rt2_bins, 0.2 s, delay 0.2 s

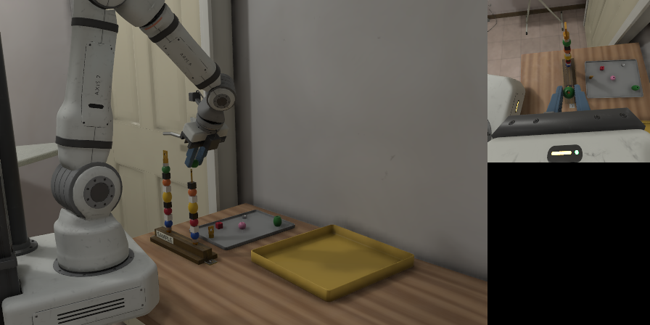R 377 192 270, -12 53 -84, 97 23 0, 22. Base. Camera -159 -1109 614, 45 86 -24, 88 -47 -3

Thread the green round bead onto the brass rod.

0 127 131 127 128 128 128 211 128 128 128
